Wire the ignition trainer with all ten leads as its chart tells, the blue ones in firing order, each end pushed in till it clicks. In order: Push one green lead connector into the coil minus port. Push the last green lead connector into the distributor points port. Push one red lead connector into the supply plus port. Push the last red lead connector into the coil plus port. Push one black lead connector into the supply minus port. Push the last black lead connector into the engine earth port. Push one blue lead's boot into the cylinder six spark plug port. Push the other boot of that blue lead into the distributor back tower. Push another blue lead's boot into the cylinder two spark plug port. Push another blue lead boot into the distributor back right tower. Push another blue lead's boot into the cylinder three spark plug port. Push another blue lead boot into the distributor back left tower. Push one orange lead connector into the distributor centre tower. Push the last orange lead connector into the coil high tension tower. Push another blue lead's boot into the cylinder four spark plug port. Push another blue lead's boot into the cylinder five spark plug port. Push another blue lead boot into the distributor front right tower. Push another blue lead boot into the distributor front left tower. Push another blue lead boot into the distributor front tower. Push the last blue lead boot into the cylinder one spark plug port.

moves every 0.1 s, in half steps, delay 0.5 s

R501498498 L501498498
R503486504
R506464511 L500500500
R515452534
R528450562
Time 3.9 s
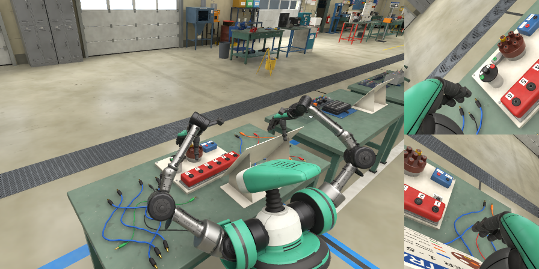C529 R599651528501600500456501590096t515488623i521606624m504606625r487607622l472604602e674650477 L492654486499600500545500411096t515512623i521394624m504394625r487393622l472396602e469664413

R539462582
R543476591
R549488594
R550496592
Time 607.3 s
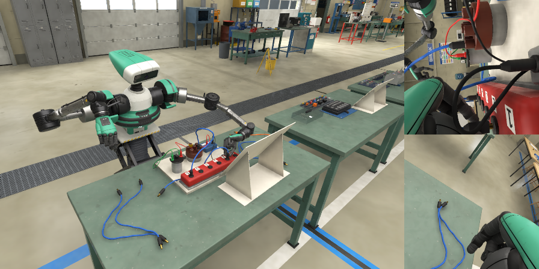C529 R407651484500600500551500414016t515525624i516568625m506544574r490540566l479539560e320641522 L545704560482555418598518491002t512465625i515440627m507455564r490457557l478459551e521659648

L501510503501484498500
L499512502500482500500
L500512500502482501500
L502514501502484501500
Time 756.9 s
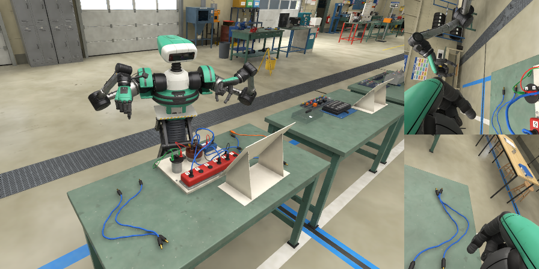C529 R414635531501600500515500401016t515525624i516568625m506544574r490540566l479539560e357641592 L530624566478580445597514482016t515474625i515432625m506456574r490460566l479461560e578645642

L530558534510520469500
R500498500 L536568541512522470500
L539568545513522473500e516498536
L540572546515520474500e521490545
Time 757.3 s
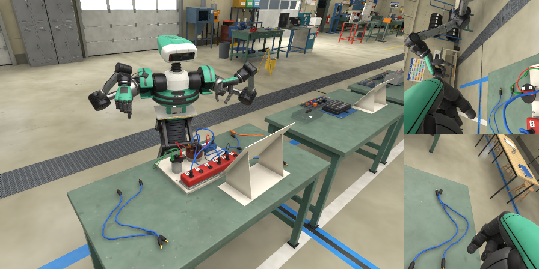C529 R414635531501600500515500401016t515525624i516568625m506544574r490540566l479539560e357641591 L531626567481583447597508479016t515474625i515432625m506456574r490460566l479461560e578644641

L539572545514522476500e520484547
L539572545516522476500e516486541
L539570545517522477500e512496536
L539572543518522480500e510494531
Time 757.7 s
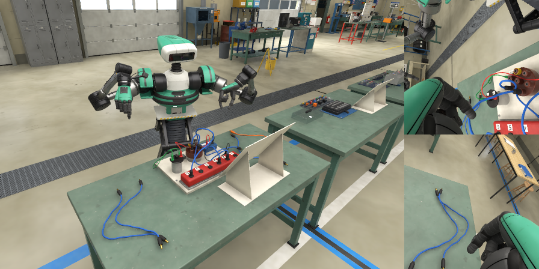C529 R414634531501600500515500401016t515525624i516568625m506544574r490540566l479539560e357641591 L539640575492589456593491464016t515474625i515432625m506456574r490460566l479461560e581645647

L539572543518522480500e509490533
L540572546520520481500e506498529
L540574546521520483500e504504524
L539576543520520485500
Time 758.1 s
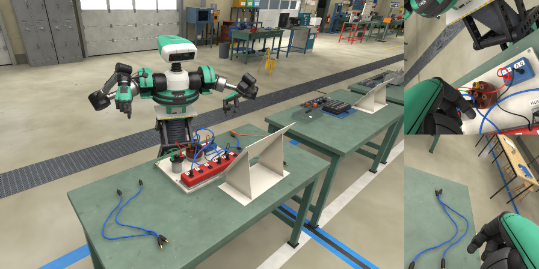C529 R414635531501600500515500401016t515525624i516568625m506544574r490540566l479539560e357641591 L548657586502594467583480448016t515474625i515432625m506456574r490460566l479461560e585643656

L539574543522520486500
L541574544523518489500
L541576544522518491500
L539578545522518491500e500506513
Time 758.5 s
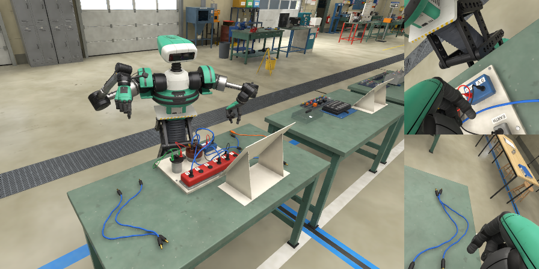C529 R414634531501600500515500401016t515525624i516568625m506544574r490540566l479539560e357641591 L557673596510597479571478433016t515474625i515432625m506456574r490460566l479461560e586642663

L536580541524516491500e499506506
L525586532523514493500e495516491
L511590519522514495500e490526473
L487578499516510499500e489524462
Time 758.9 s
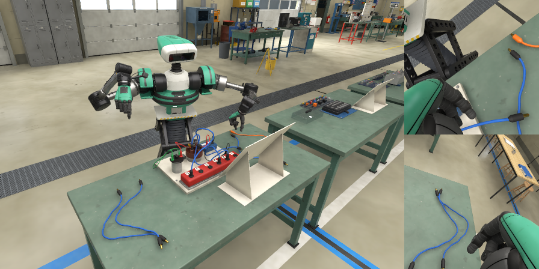C529 R414634531501600500515500401016t515525624i516568625m506544574r490540566l479539560e357641591 L566689606516598494559485420016t515474625i515432625m506456574r490460566l479461560e586644667

L469558481507504499500e487520456
L467534476e489510462
L474516481500500500500e493500472
L485506491e496498485
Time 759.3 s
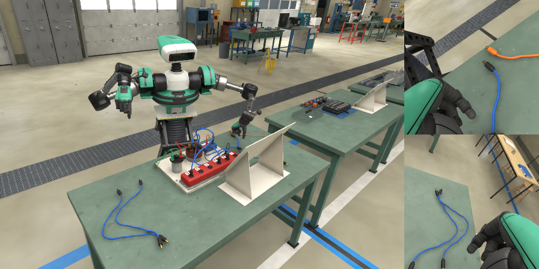C529 R414634531501600500515500401016t515525624i516568625m506544574r490540566l479539560e357641591 L572708614521597508548497413016t515474625i515432625m506456574r490460566l479461560e585648665

hold
hold
hold
L502500501
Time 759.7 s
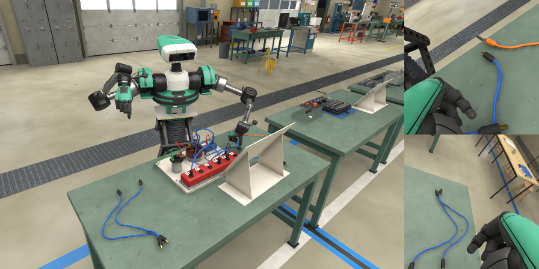C529 R414634531501600500515500401016t515525624i516568625m506544574r490540566l479539560e357641591 L566717610522597512547500412016t515474625i515432625m506456574r490460566l479461560e583650657

L504502502
L506504505500502500500
L508506506
L506506505
L506506505499500497500
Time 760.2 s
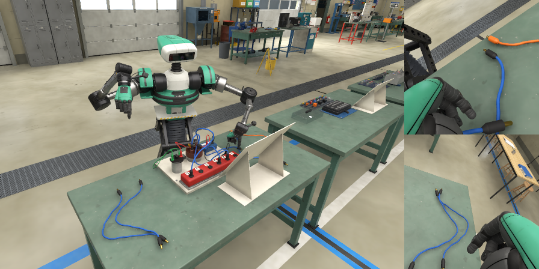C529 R414634531501600500515500401016t515525624i516568625m506544574r490540566l479539560e357641591 L565717609522597512547500412016t515474625i515432625m506456574r490460566l479461560e583650656

L506508505
L505508504500502500500
L505508504
L503508504
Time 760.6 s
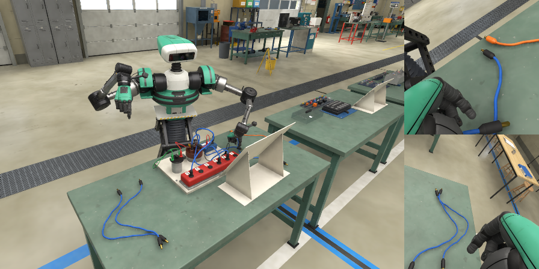C529 R414634531501600500515500401016t515525624i516568625m506544574r490540566l479539560e357641591 L567718610522597511546500411016t515474625i515432625m506456574r490460566l479461560e583650657

L504508502
L502510501
L500510500
L500510500
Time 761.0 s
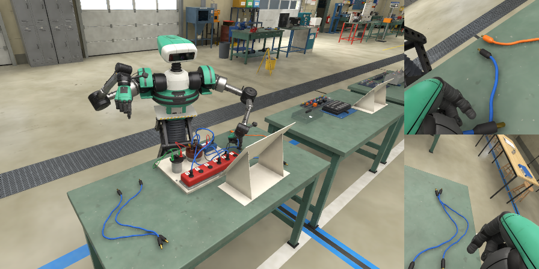C529 R414634531501600500515500401016t515525624i516568625m506544574r490540566l479539560e357641591 L568720611522597511545500411016t515474625i515432625m506456574r490460566l479461560e583650658

L500510500
L499510502
L499508502
hold
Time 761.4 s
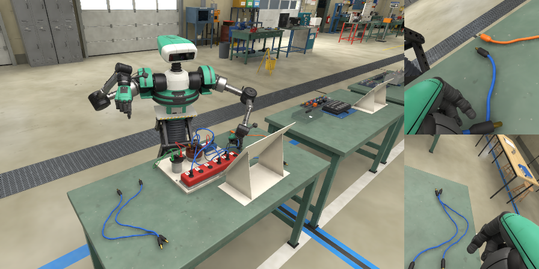C529 R414634531501600500515500401016t515525624i516568625m506544574r490540566l479539560e357641591 L569722612522597511545500411016t515474625i515432625m506456574r490460566l479461560e583651658

hold
hold
hold
L502498496500494500500
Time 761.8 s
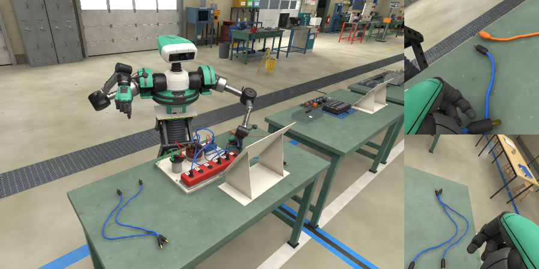C529 R414634531501600500515500401016t515525624i516568625m506544574r490540566l479539560e357641591 L569724612522597511545500411016t515474625i515432625m506456574r490460566l479461560e583652657

L503498495500488500500
R500500500 L503498495500486500500
L502498496500488500500
L501498498500492500500
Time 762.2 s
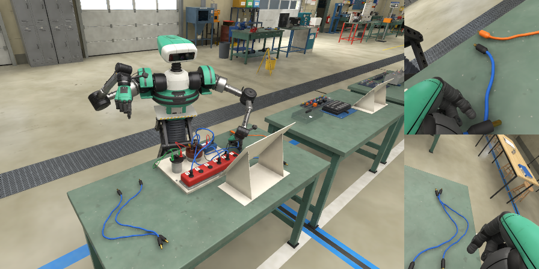C529 R414634531501600500515500401016t515525624i516568625m506544574r490540566l479539560e357641591 L569725612522597511545500411016t515474625i515432625m506456574r490460566l479461560e583652657

hold
hold
Lt500495500i500503500
Lt500493500i500505500
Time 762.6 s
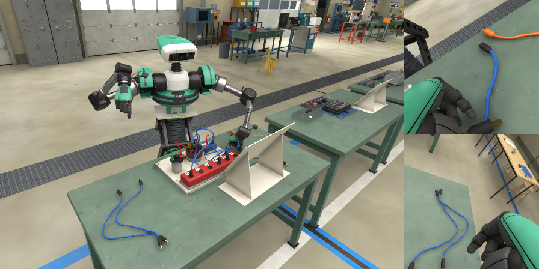C529 R414634531501600500515500401016t515525624i516568625m506544574r490540566l479539560e357641591 L569724611522597513552500415016t515474625i515432625m506456574r490460566l479461560e582652657

Lt500493500i500505500
Lt500494500i500505500
Lt500495500i500505500
Lt500495500i500506500
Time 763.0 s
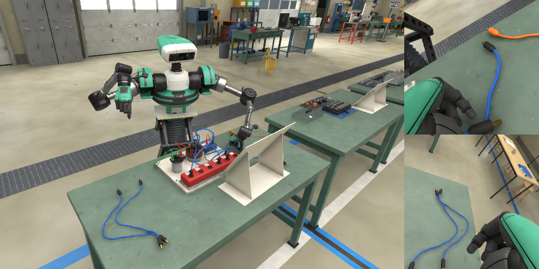C529 R414634531501600500515500401016t515525624i516568625m506544574r490540566l479539560e357641591 L569724611521597513554500416015t515474625i515432625m506456574r490460566l479461560e582652657

Lt501495498i501505498
Lt501487495i502513495m500500497r500500498l500500498
Lt503479491i504519492r500500497l501500497
Lt503478491i504519492m500500497
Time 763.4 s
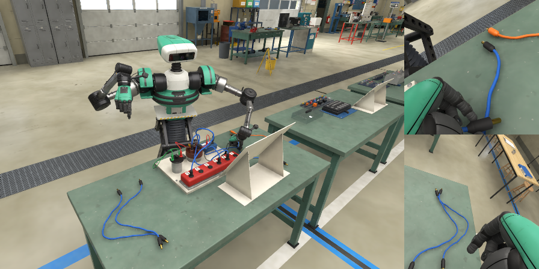C529 R414634531501600500515500401016t515525624i516568625m506544574r490540566l479539560e357641591 L569724611521597513554500416005t515467625i515437626m506456574r490460566l479461560e582652657

Li503520493m500500497r500500497l501499497
Li502520492m500500497r500500497
Lm500500497l500500498
Lm500500497r500500497l500500498
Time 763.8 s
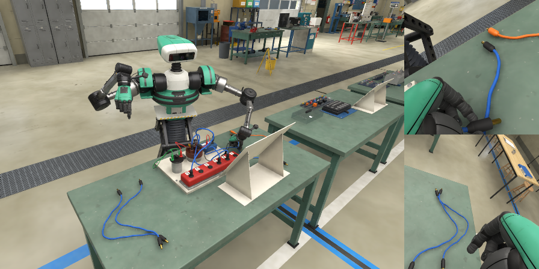C529 R414634531501600500515500401016t515525624i516568625m506544574r490540566l479539560e357641591 L569724611521597513554500416002t515465624i516440625m507456572r490460564l479461558e582652657

hold
L500496500t504480493m500500497r500499497l500499498
L499476502494504499500
L499452502486510498500m500500497l500499498
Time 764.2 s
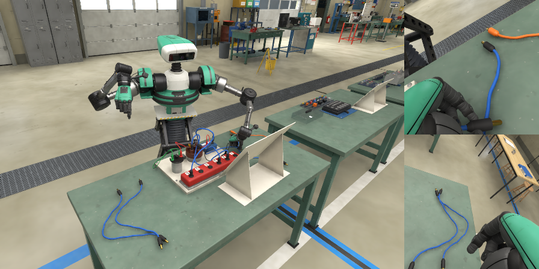C529 R414634531501600500515500401016t515525624i516568625m506544574r490540566l479539560e357641591 L569724611521597513554500416002t514464624i517439625m507456569r490460561l479460555e582652657

L496426503479514497500m500499498r499499498
L494408504476518495500
L488402501471518495500
L484406497469518496500t504480492r500498499l500499499
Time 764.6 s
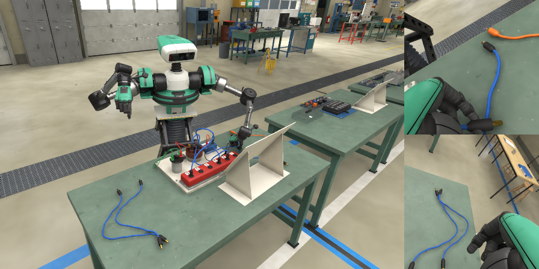C529 R414635531501600500515500401016t515525624i516568625m506544574r490540566l479539560e357641591 L569722611522597511553498415002t515464624i518439625m507456565r491459558l479459553e583651658

L477414493467514500500
L471422491465510503500
L462430487463508507500
L455438483464506512500
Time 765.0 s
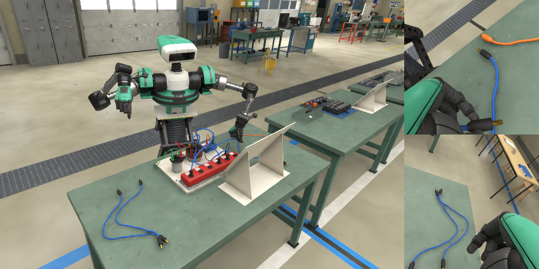C529 R414634531501600500515500401016t515525624i516568625m506544574r490540566l479539560e357641591 L568704610525596491542481411002t515464624i518439625m507455563r490458556l478459551e587642668

L448444478466506517500t505480492
L443450475467508518500
L437456470470510521500
L431458468473510525500
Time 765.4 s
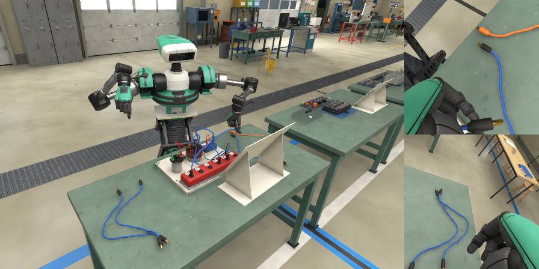C529 R414634531501600500515500401016t515525624i516568625m506544574r490540566l479539560e357641591 L561687607521591464535458416002t515464624i518439625m507455563r490457556l478458550e588635677

L428462466474510527500
L426466465477510529500
L427470463480508533500e500500480
L428474464486506535500
